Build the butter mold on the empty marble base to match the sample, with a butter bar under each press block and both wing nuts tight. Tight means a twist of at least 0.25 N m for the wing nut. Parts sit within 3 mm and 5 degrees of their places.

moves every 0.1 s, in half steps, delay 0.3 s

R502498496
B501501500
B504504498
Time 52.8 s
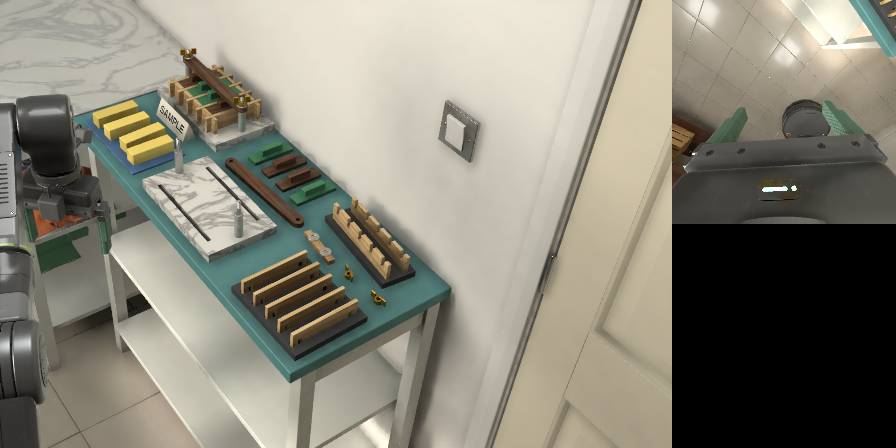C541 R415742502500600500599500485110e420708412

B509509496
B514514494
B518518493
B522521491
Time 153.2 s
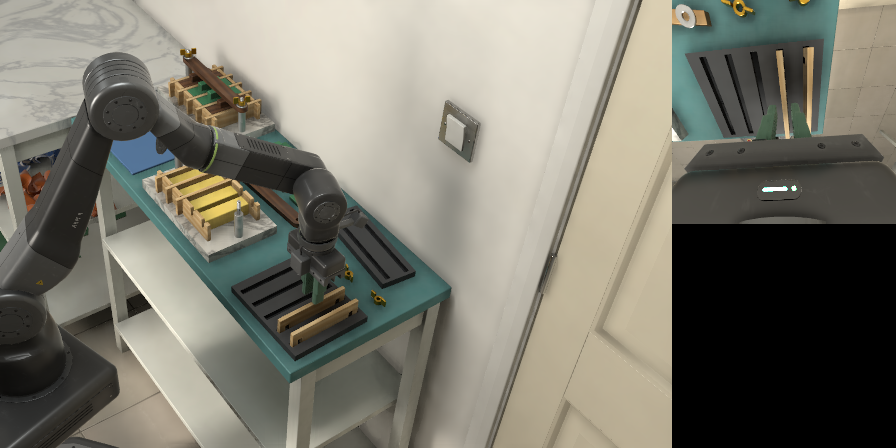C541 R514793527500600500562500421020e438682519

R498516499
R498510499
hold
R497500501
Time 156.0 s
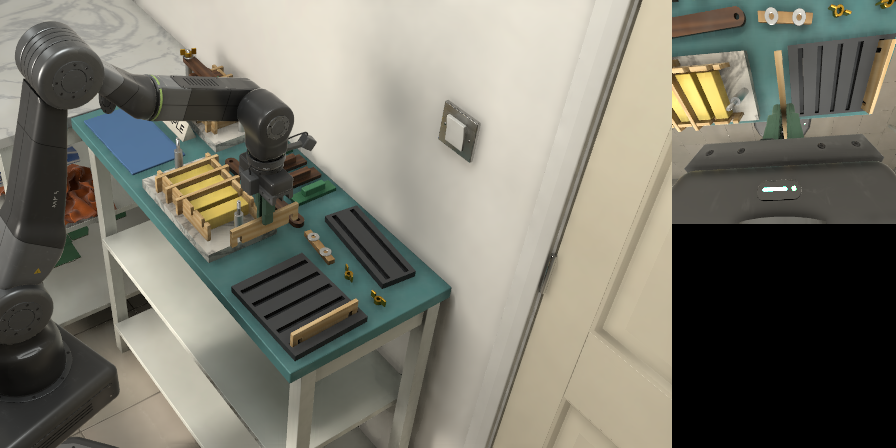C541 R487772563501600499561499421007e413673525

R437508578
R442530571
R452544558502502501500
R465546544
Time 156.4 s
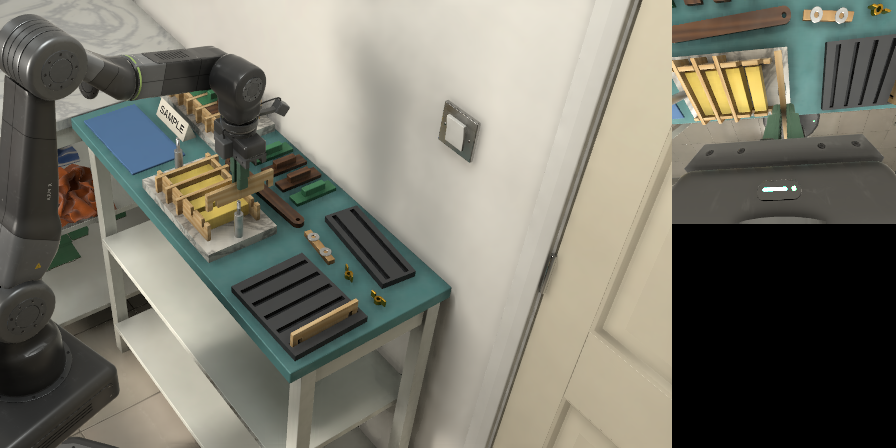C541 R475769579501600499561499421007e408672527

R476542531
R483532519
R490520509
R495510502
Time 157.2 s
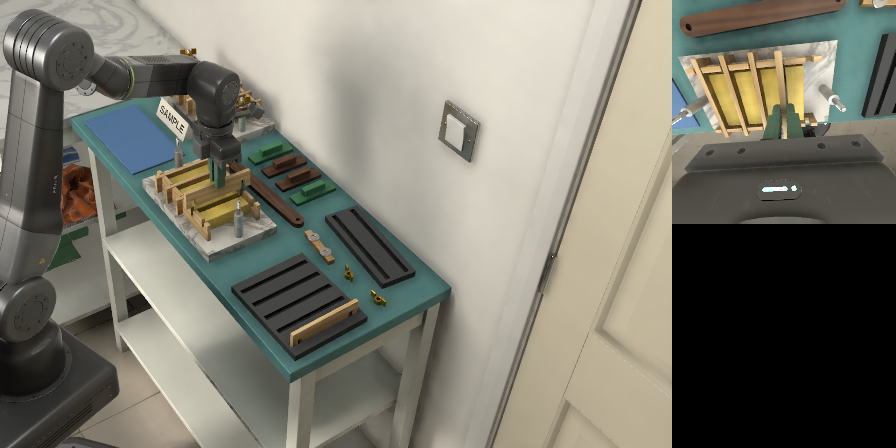C541 R464782593500600500560500420007e408675537

hold
R500498496
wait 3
R500512500
R501524503
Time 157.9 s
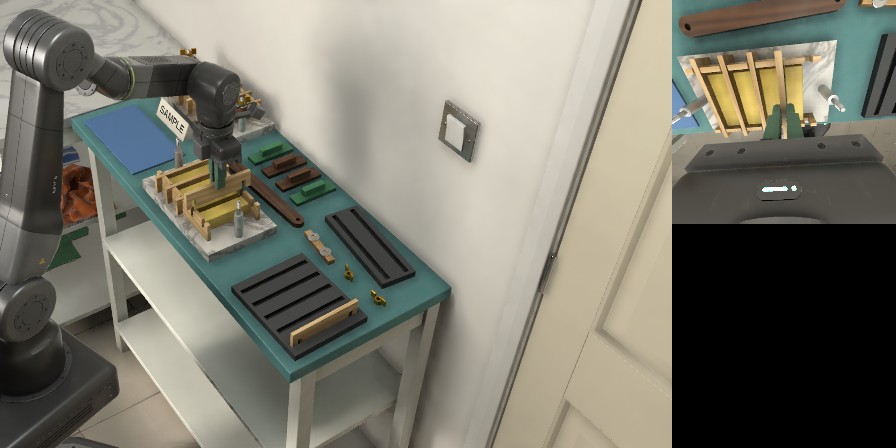C541 R464782593500600500560500420007e408675537

R501532503
R498532499
R499530497
R499524497
R498518499
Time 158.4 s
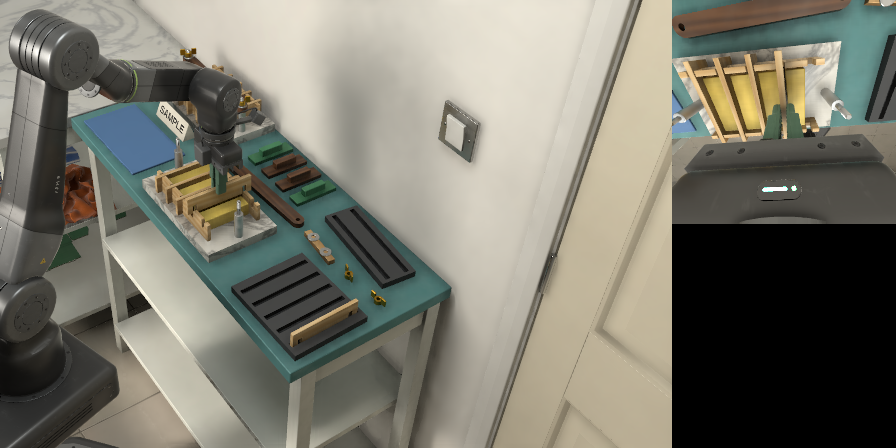C541 R464788593500600500560500420007e410677540

R498512499
R498508499
R501504498
R501502498
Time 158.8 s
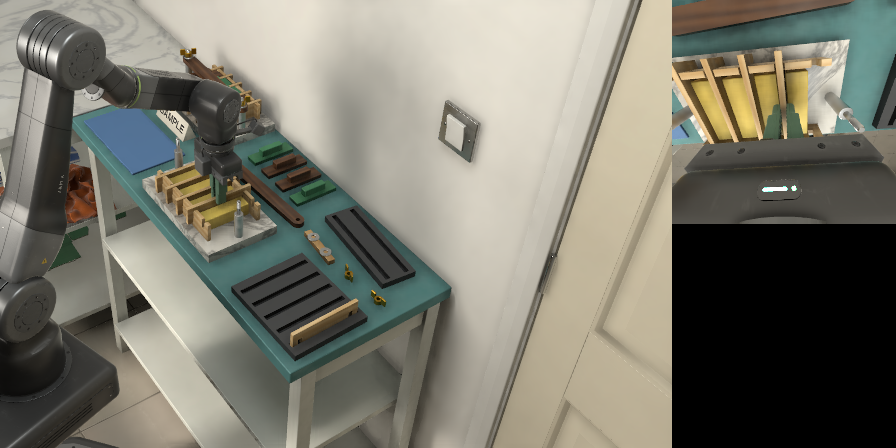C541 R464793593500600500560500420007e412678542

hold
hold
R500498500
hold
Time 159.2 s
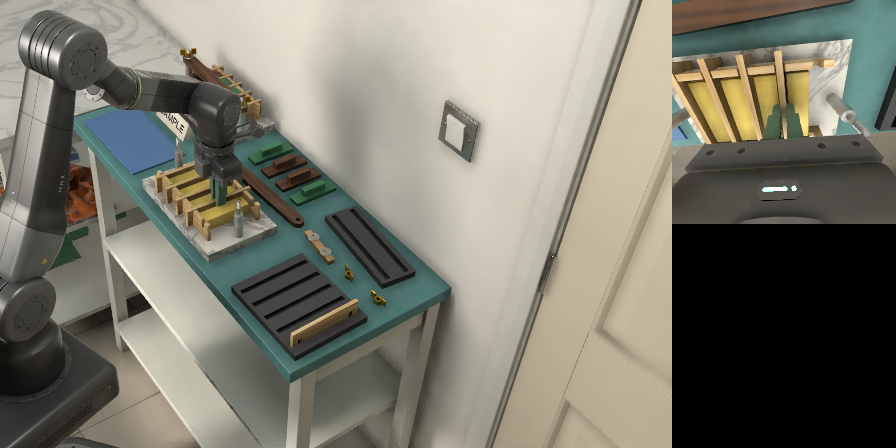C541 R464794593500600500560500420007e412678543

hold
hold
hold
hold
hold
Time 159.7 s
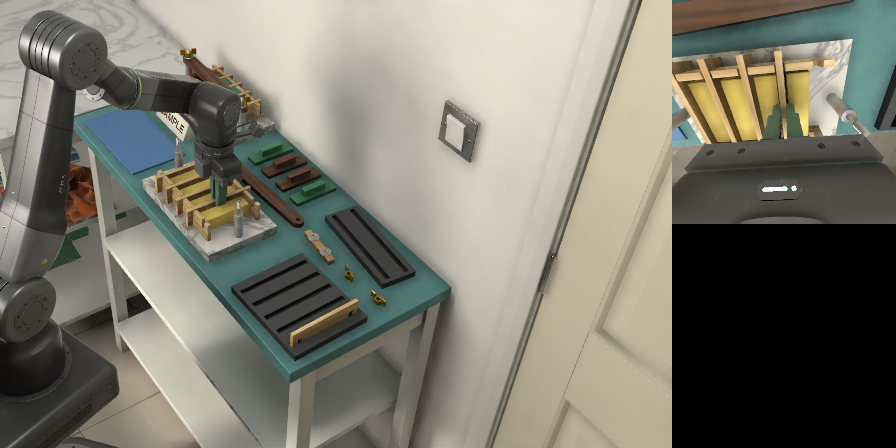C541 R464794593500600500560500420007e412679543

hold
R499498497500500500514
R499498497500500500513
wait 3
R498500499
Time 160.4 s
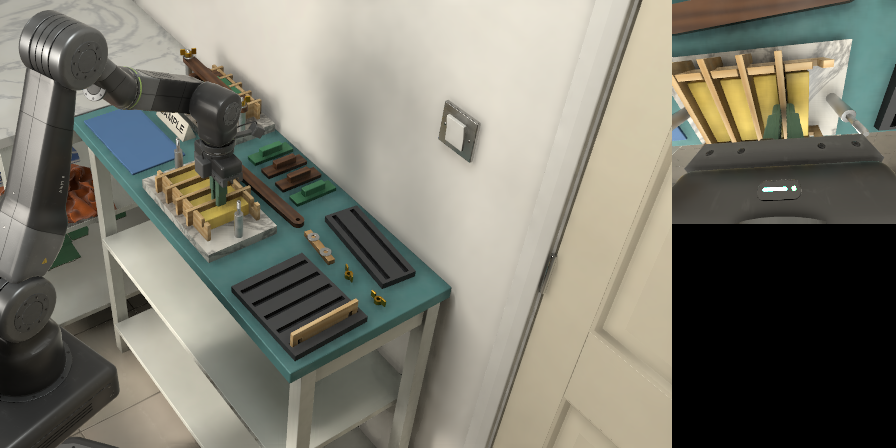C541 R464794593500600500560500420008e412678543

R498496499
R499482497
R502464494
R511446483
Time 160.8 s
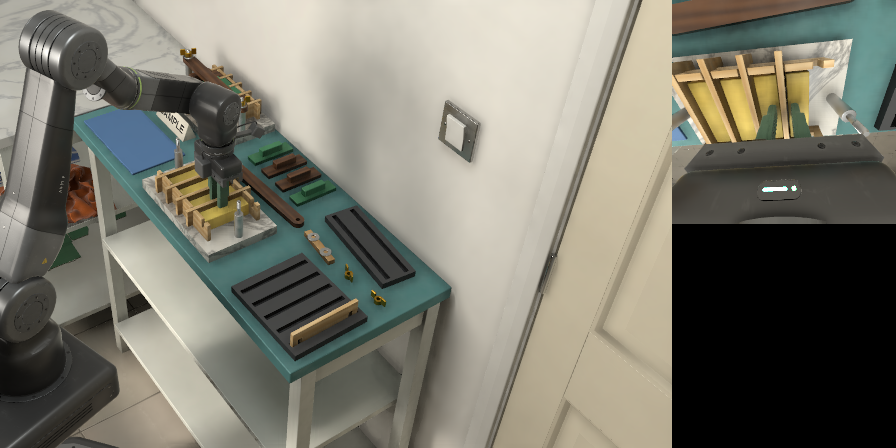C541 R464794593500600500560500420020e412678543

R521436470
R535436452
R545446438500498500500
R554468427
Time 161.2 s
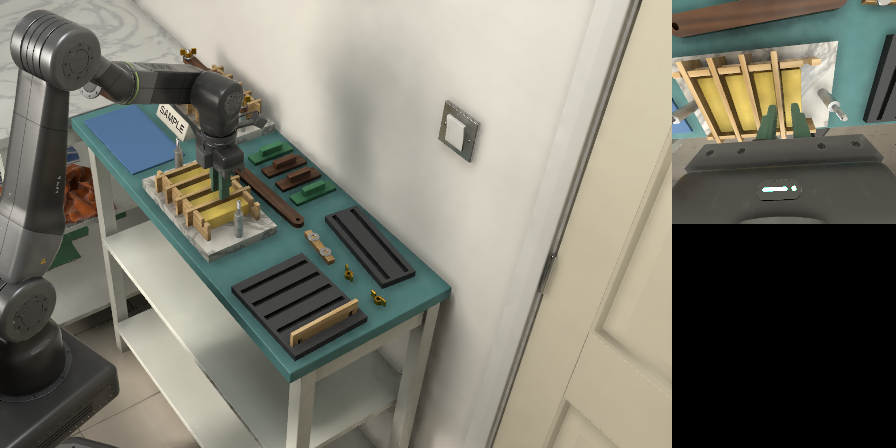C541 R467783590500600500560500420020e409675537

R558488422
R561504421
R559512420
R559518420
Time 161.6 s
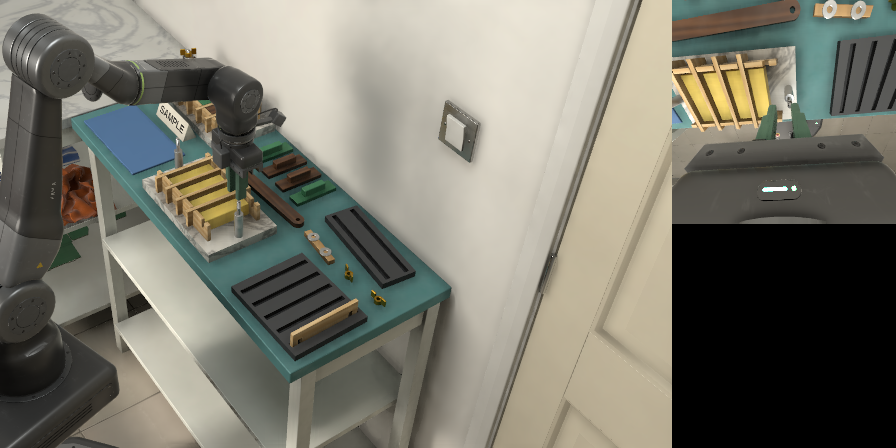C541 R478776575500600500561500421020e411674529

R559520420
R559522420
R556522422
R556522422501498498500
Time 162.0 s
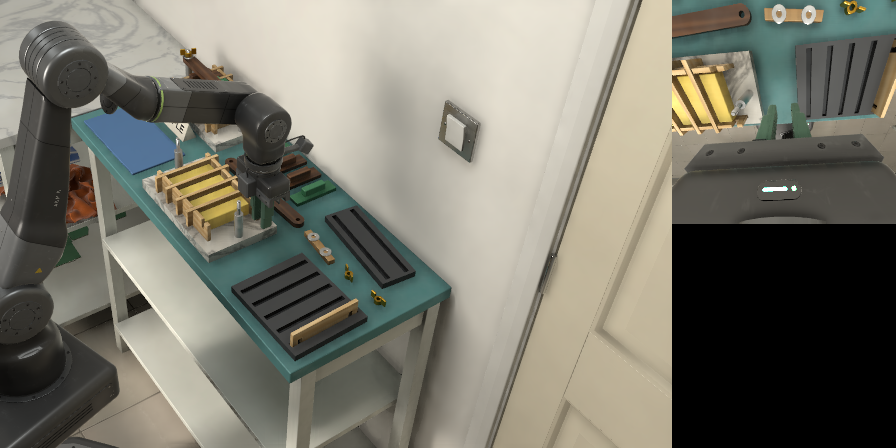C541 R492780558499600500561500421020e418675525

R558520422
R558520422
R555522423498500499500
R551520430
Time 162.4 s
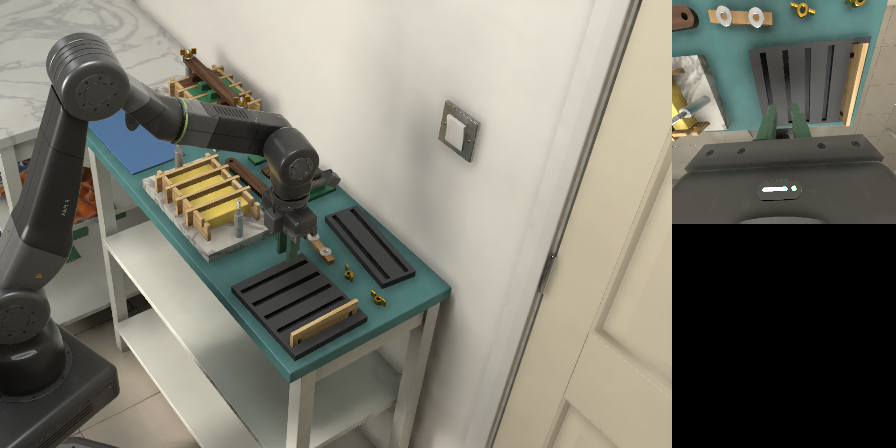C541 R505785540500600501561501421020e428678522

R544516440
R535512452
R524508462
R514504476
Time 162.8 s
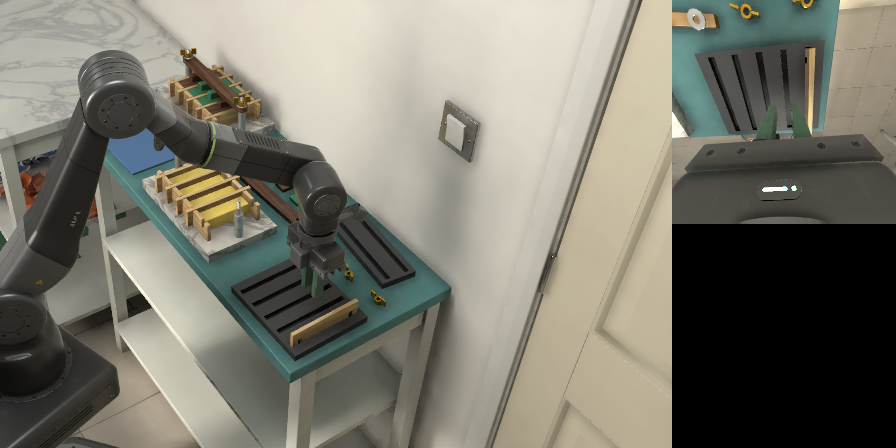C541 R516789525500600500562501421020e438682518

R508502486
hold
hold
hold
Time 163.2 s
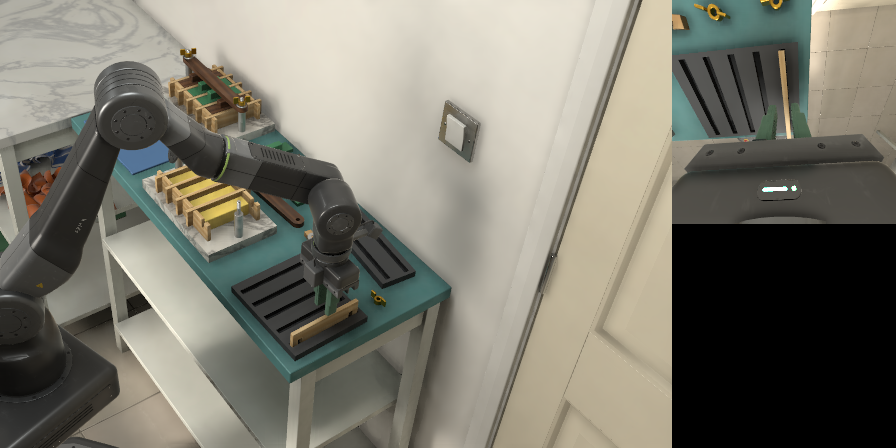C541 R521791519500600500562500421020e442684516

hold
hold
R497498503
hold
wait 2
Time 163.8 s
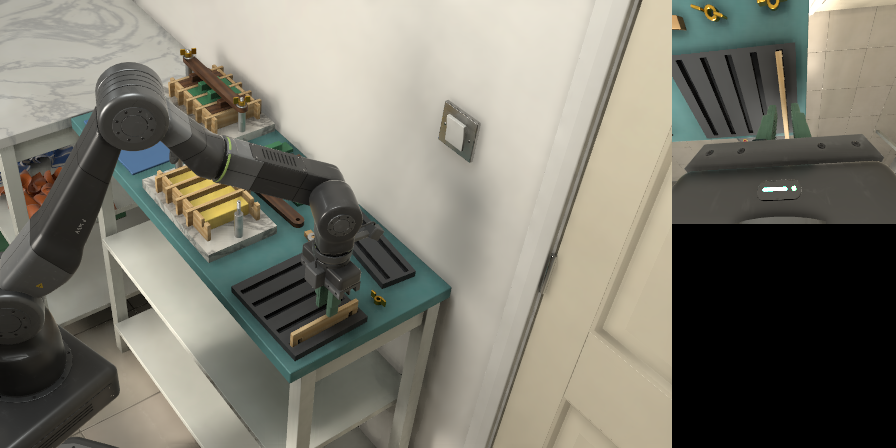C541 R521791519500600500561500421020e442684516

R497508497
R495516496
R497522497
R498522499
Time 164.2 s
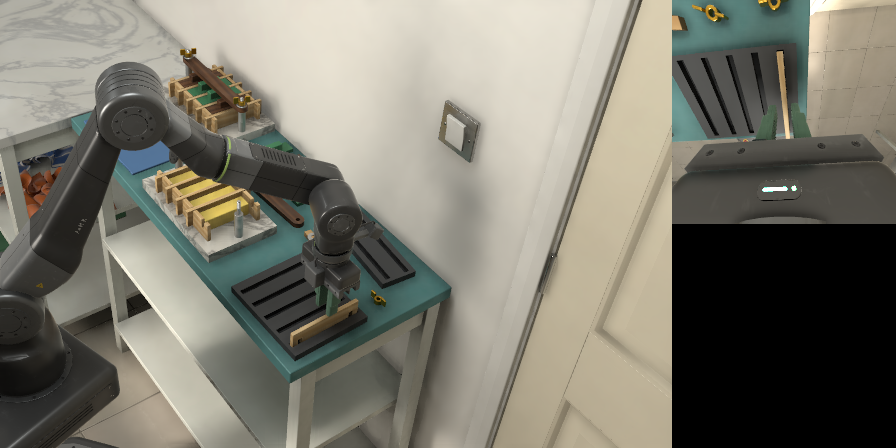C541 R521791519500600500562500421020e442684516

R497520501
R497516501
R496510498
R498504499
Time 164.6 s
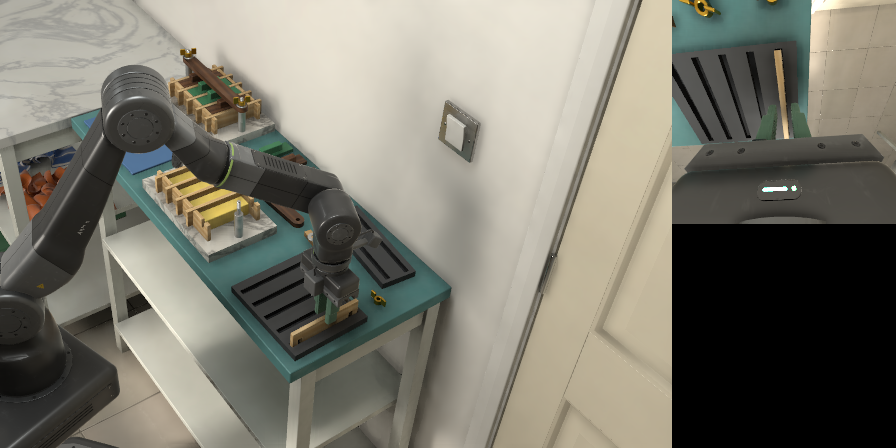C541 R521796519500600500561500421020e444685517

hold
hold
hold
R496498498500498500480
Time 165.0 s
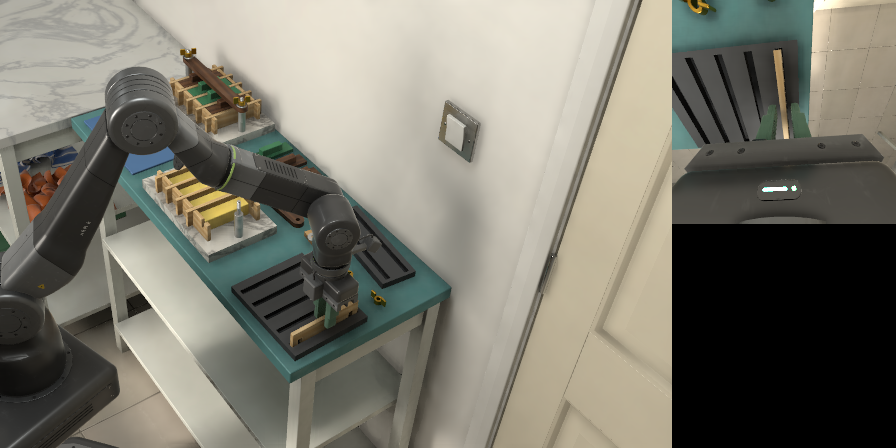C541 R521798519500600500561500421020e445686517

hold
hold
hold
hold
hold
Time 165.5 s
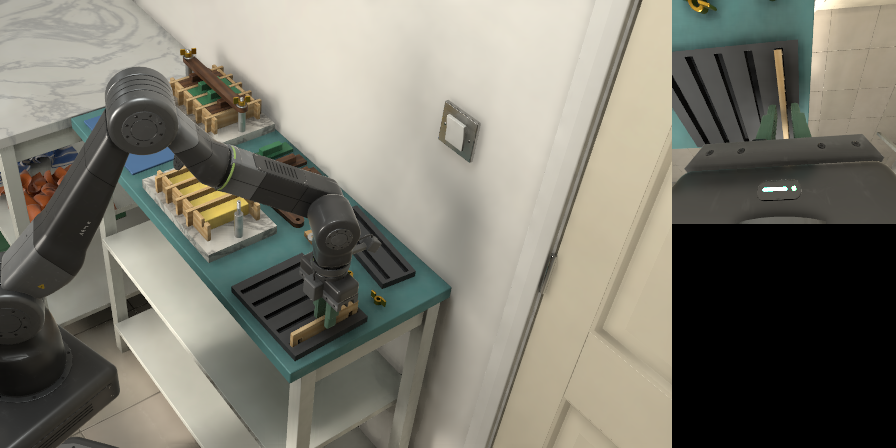C541 R520798519500600500562500422007e445686517

R497488501
R497470501
R488456512
R470452535
R452454558500502500500
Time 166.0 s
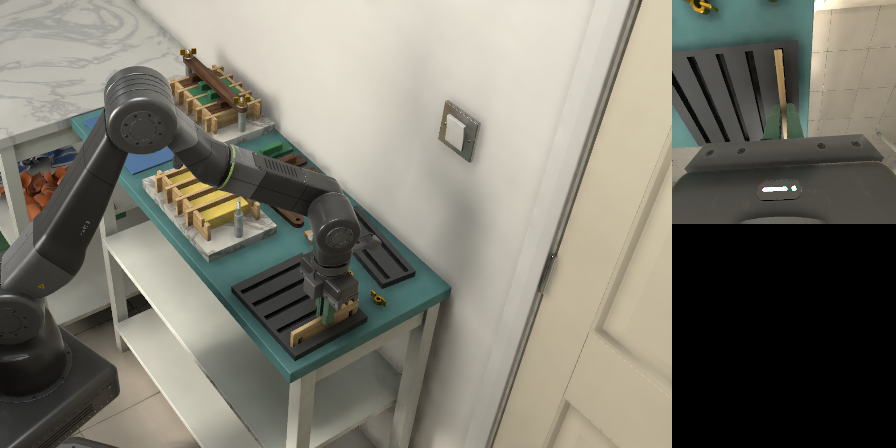C541 R520795519500600500562500422007e443685516

R442460573
R435464579
R434464581
R434462581
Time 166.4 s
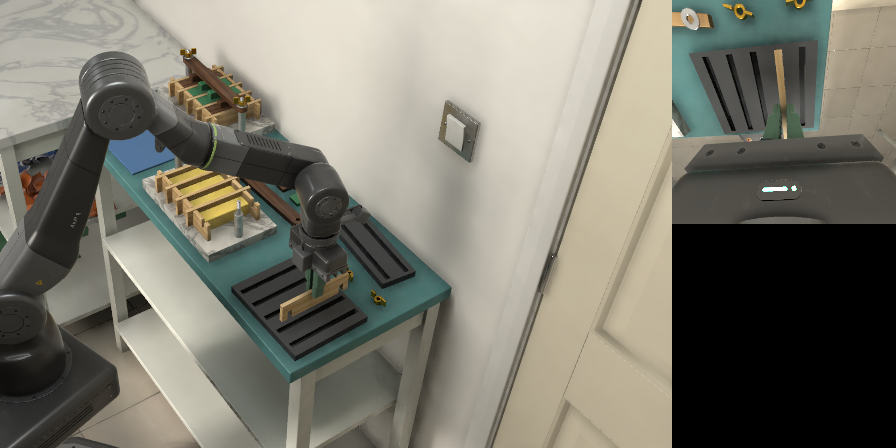C541 R513787528500600500561500421007e436681518

R436464582
R434464581500502500500
R434464581
R434464581
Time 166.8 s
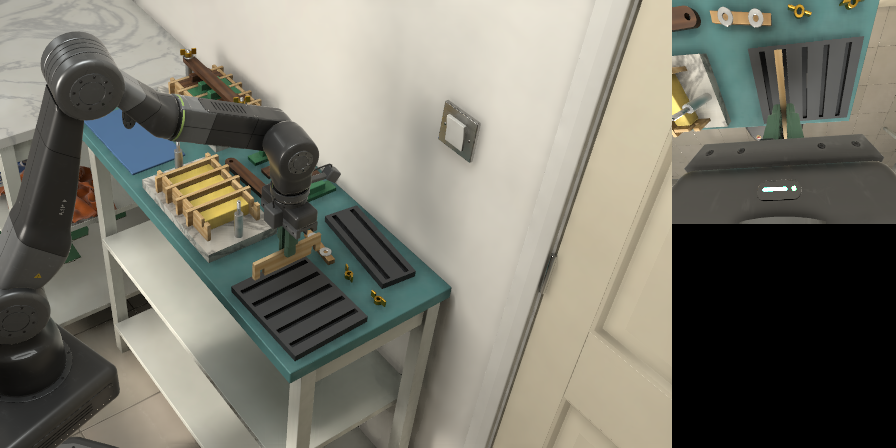C541 R498778549500600500561500421007e421675523

R437464580
R436472582
R435484584
R442506573
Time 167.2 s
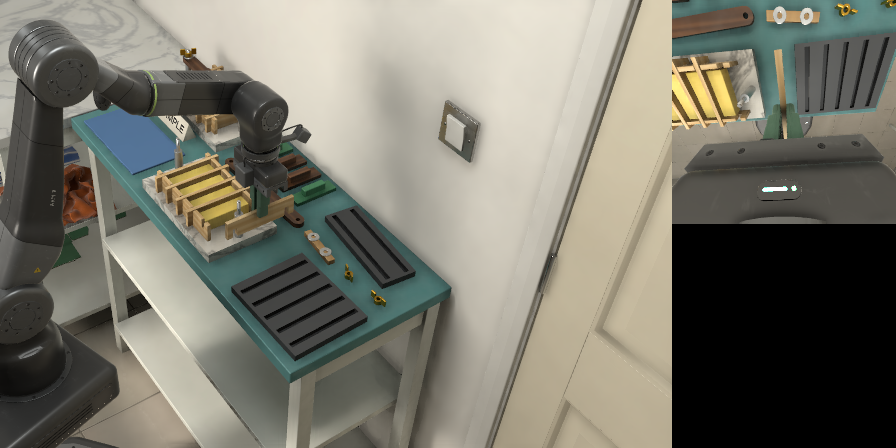C541 R484771566501600499561499421007e411673525

R456536553
R474554532502502501500
R487554516
R494542504
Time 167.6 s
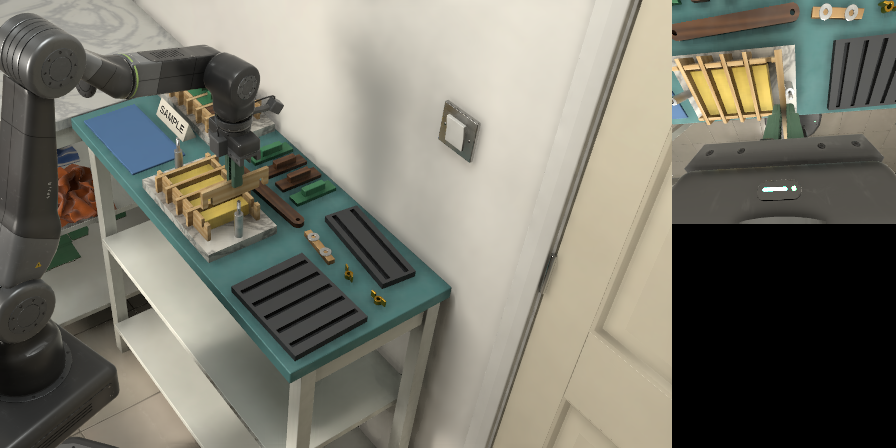C541 R473771581500600499561499421007e407672528

R498526499
R499512497
hold
hold
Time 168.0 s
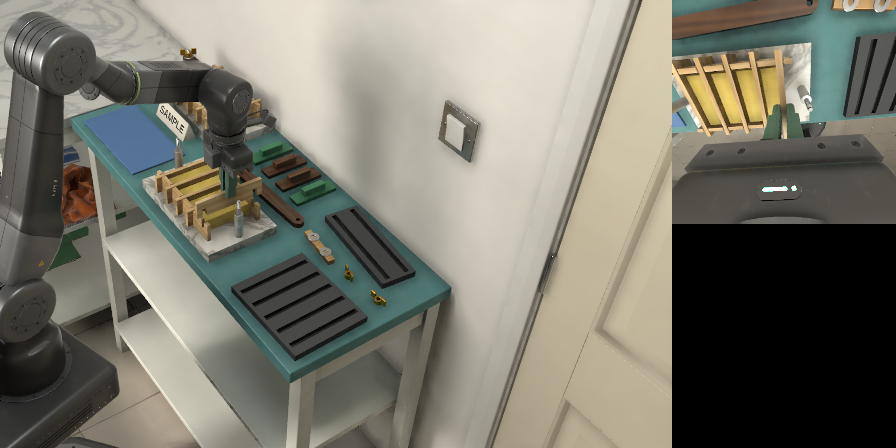C541 R470782584500600500560500420007e410675534

R498498499
hold
R500506500
R501518498
R501528498
R499532497
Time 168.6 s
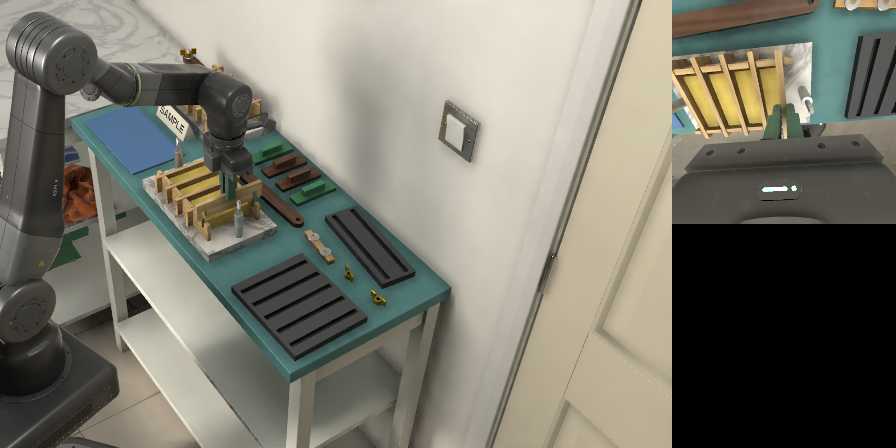C541 R470783585500600500560500420007e410675534

R498532499
R498526499
R498520499
R499516497
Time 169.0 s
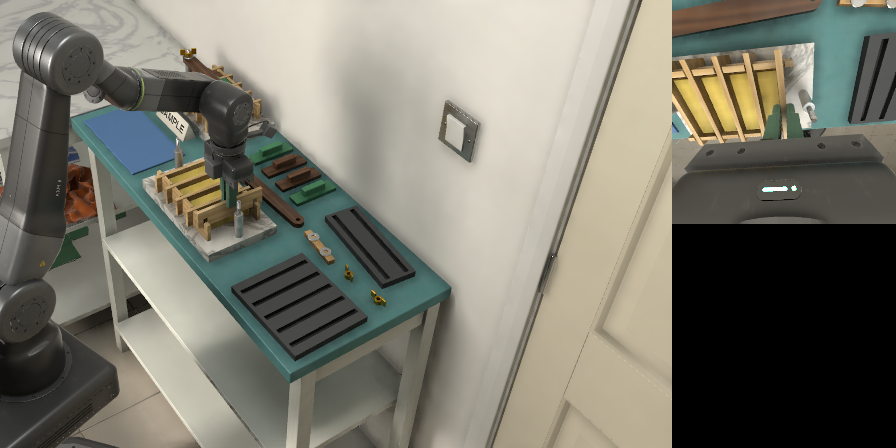C541 R470789584500600500560500420007e413677537

R499510497
R499506497
hold
hold
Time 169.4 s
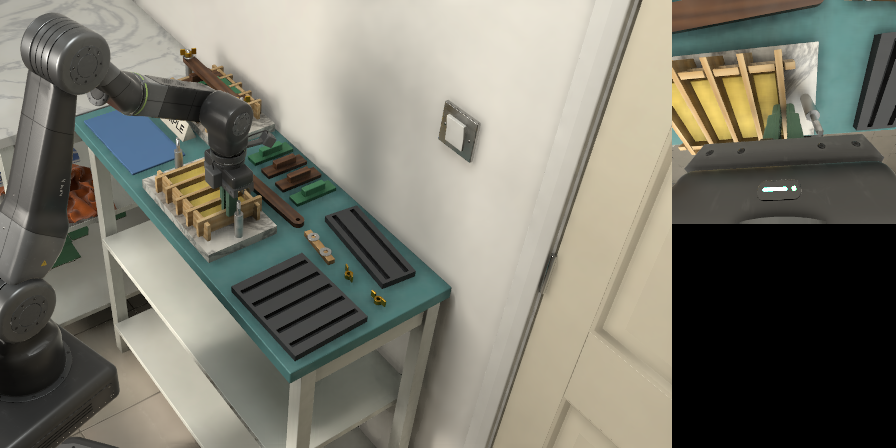C541 R471794584500600500560500420007e414678539

R498498499
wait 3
R499498497500500500514
R499498497500500500511
hold
hold
R498492499
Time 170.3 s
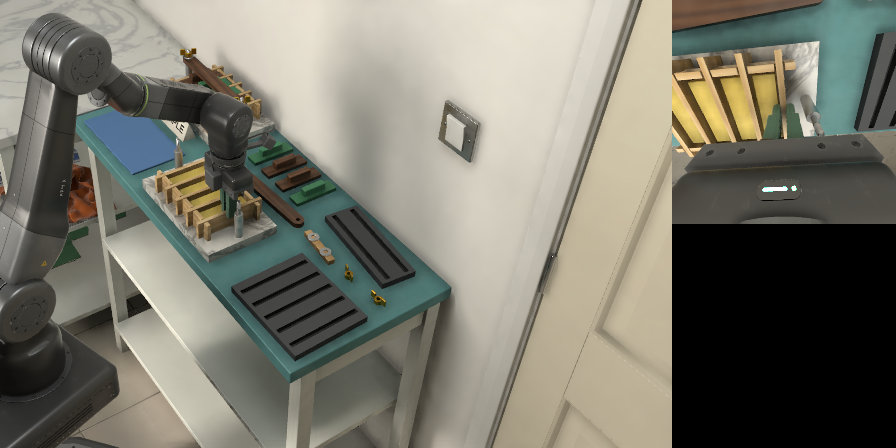C541 R470794584500600500560500420007e414678539

R498476499
R498456499
R498434499
R507430509
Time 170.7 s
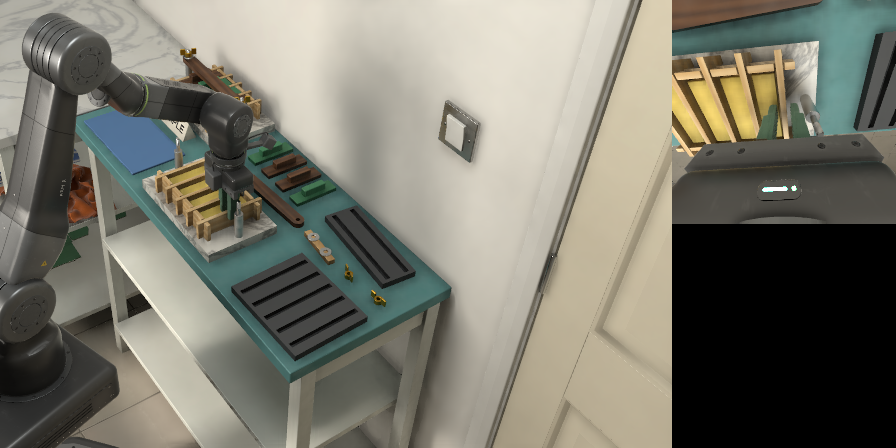C541 R470793584500600500560500420018e413677538

R525448534
R544476557
R555508572
R559530578
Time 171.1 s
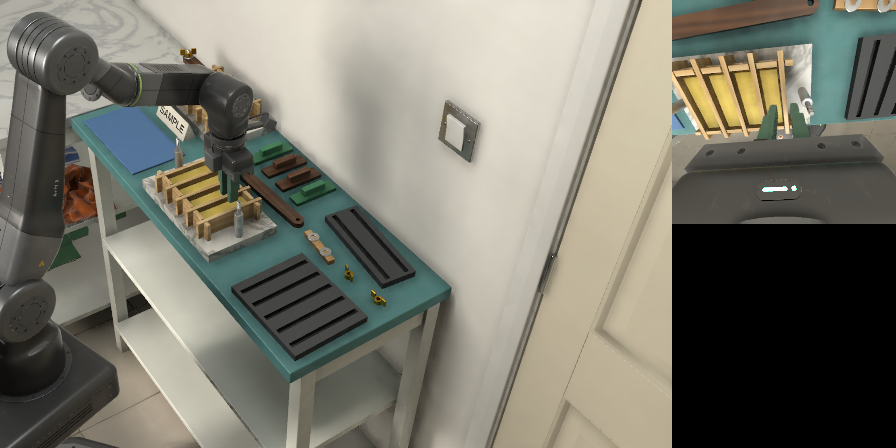C541 R472780586500600500560500420018e411675535

R560538581
R560536581
R560536581
R557534578
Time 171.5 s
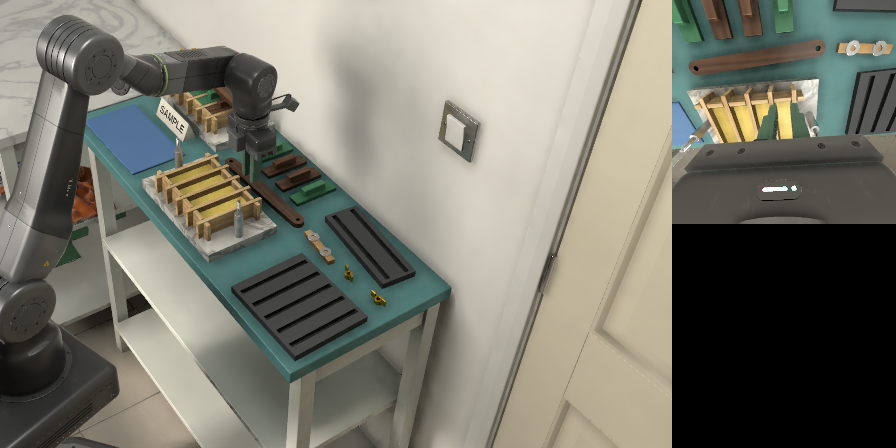C541 R484782602500600499560500420018e422686550

R551532571
R545526560
R535520547
R525514534
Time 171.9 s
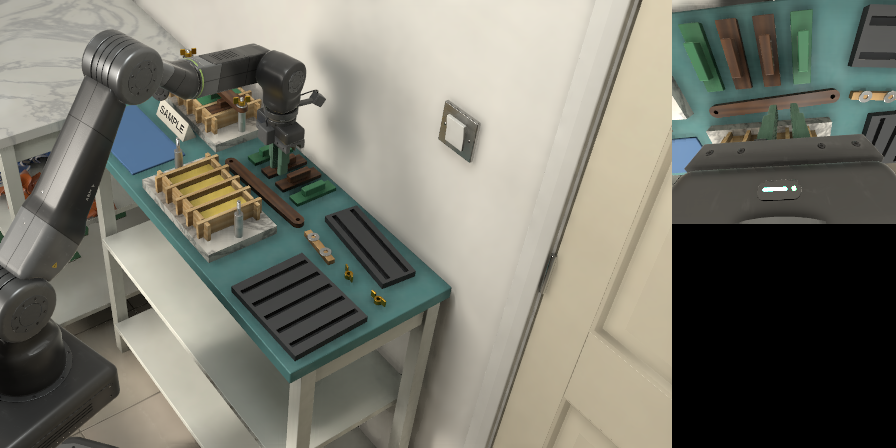C541 R497790620500600499560500420018e433701564

R515508521
R509504510
R503500503
hold
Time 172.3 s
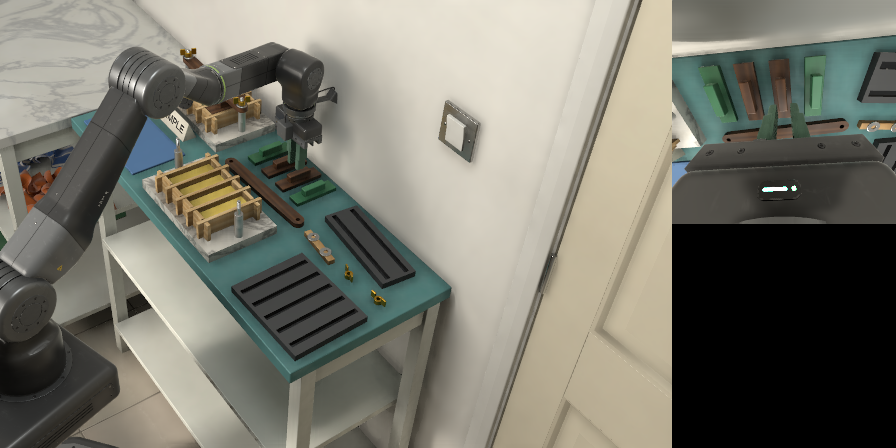C541 R504794629500600499560500420018e437709570

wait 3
R499500497
hold
R501498498
hold
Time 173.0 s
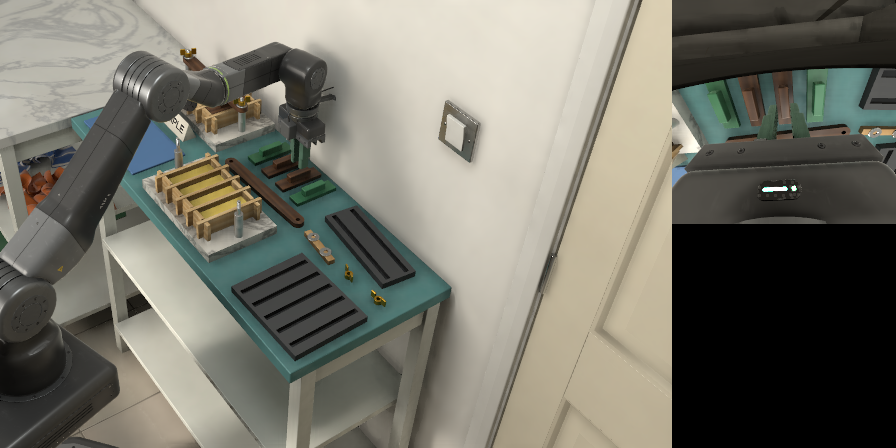C541 R505795631500600500560500420018e438711571

R499498497
R499498497500500500512
hold
hold
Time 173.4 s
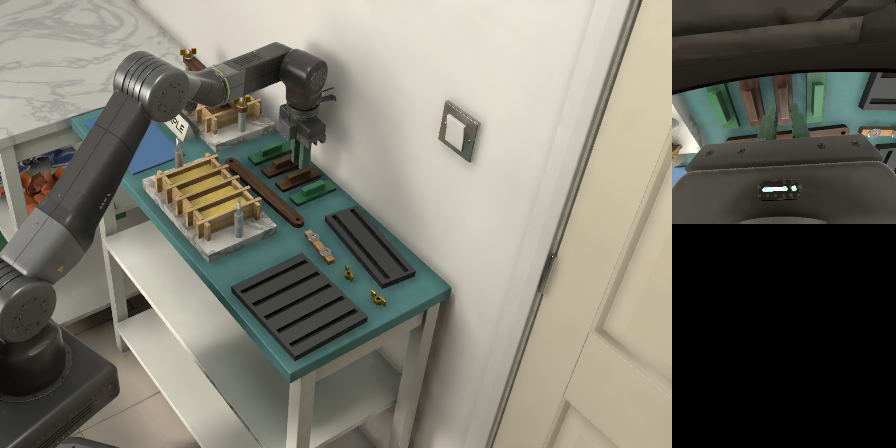C541 R505795630500600500560500420018e438711571

hold
hold
hold
R498500499
R498508499
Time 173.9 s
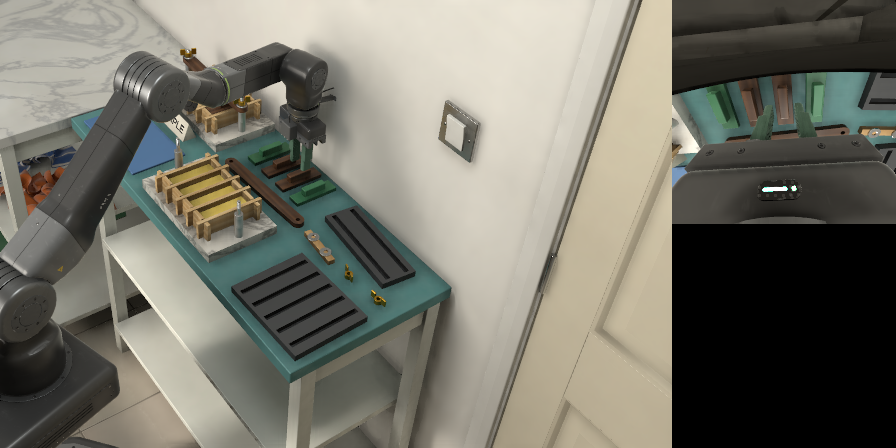C541 R505795630500600500560500420030e439711571

R498518499500498500500
R498526499
R499528497
R497526497
R498520499
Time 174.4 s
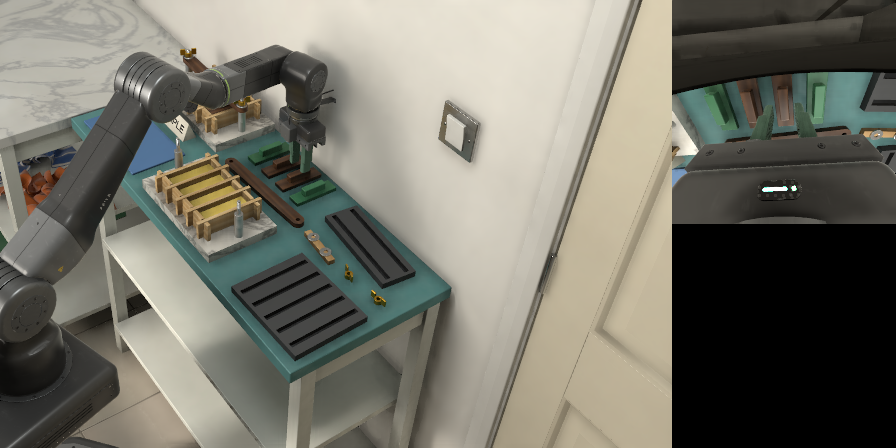C541 R505798630500600500561500421030e439712572

R498512499
R499506497
R499502497
hold
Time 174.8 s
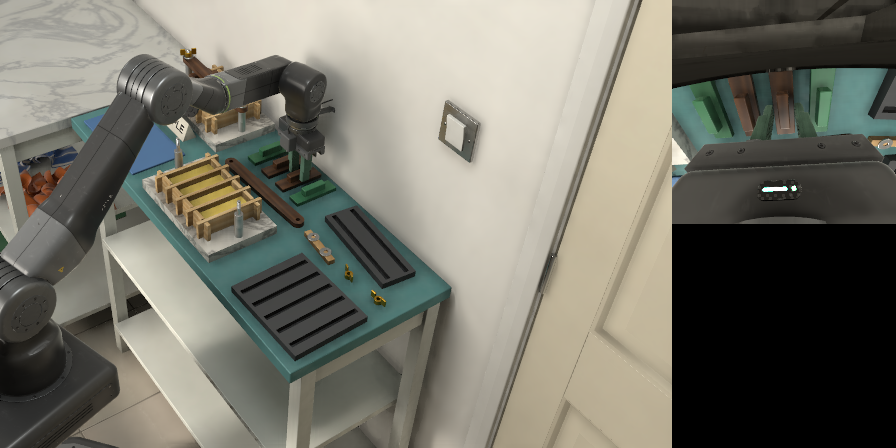C541 R505803630500600500561500421030e440714572

hold
hold
R498498499501500498478
hold
